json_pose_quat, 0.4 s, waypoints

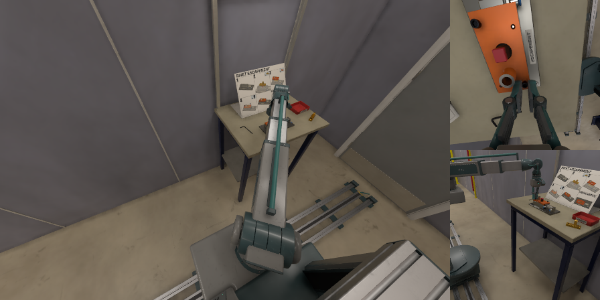R 574 -450 914, 0 0 -100, -99 13 0, 9. Base. Camera 24 137 1558, 58 -27 -77, -43 -90 0
{"arm": {"position": [0.574, -0.450, 0.914], "rotation": [0.002, 0.658, -0.753, 0.001], "gripper": 0.009}, "base": [0.000, 0.000, 0.000]}

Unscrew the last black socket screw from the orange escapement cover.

{"arm": {"position": [0.568, -0.451, 0.914], "rotation": [0.001, 0.924, -0.381, 0.001], "gripper": 0.006}}
